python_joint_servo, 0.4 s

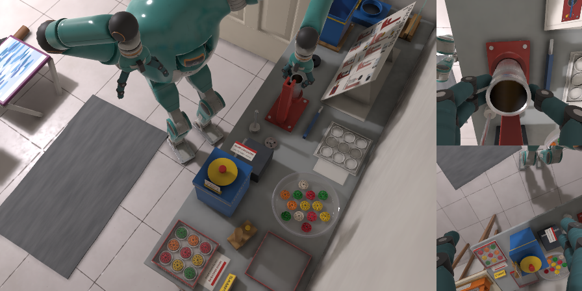R joints 23 141 40 88 -35 114 128, 336 -283 448, 0 0 -100, 0 100 0, 126, tips 0 -75 146, 12 74 147, -12 74 147. L joints 117 81 -75 110 -74 93 74, 474 244 176, 0 0 -100, 95 32 0, 43, tips 0 30 145, 12 -29 146, -12 -29 147. Torso joints 397. Base. Camera 1049 -473 1440, -37 23 -90, 57 82 -2
right.servo_j([0.407, 2.468, 0.696, 1.543, -0.606, 1.984, 2.231])
right.gripper.move(0.126)
right.move_thumb(0.000, -0.075, 0.146)
right.move_index(0.012, 0.074, 0.147)
right.move_middle(-0.012, 0.074, 0.147)
left.servo_j([2.041, 1.414, -1.317, 1.918, -1.286, 1.616, 1.297])
left.gripper.move(0.043)
left.move_thumb(0.000, 0.030, 0.145)
left.move_index(0.012, -0.029, 0.146)
left.move_middle(-0.012, -0.029, 0.147)
torso.move(0.397)
base.move(0.000, 0.000, 0.000)

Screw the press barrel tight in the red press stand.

right.servo_j([0.407, 2.473, 0.698, 1.538, -0.604, 1.986, 2.231])
left.servo_j([1.993, 1.405, -1.250, 1.914, -1.299, 1.647, 0.452])
left.gripper.move(0.026)
left.move_thumb(0.000, 0.014, 0.141)
left.move_index(0.012, -0.016, 0.143)
left.move_middle(-0.012, -0.017, 0.144)
torso.move(0.396)
